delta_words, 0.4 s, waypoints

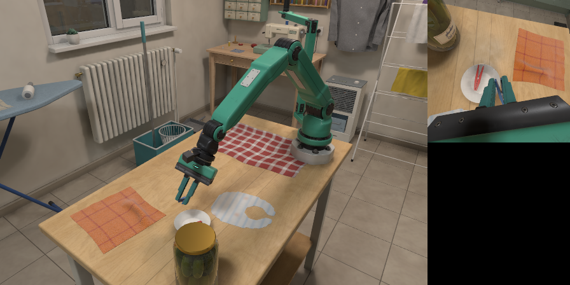R -89 581 715, -43 84 -34, -88 -29 37, 15. Camera 673, 0 48 88, 100 0 0

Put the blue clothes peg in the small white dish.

R right 5 up 1 near 23 tipnear 9 cw 16 tipright 8 close 1
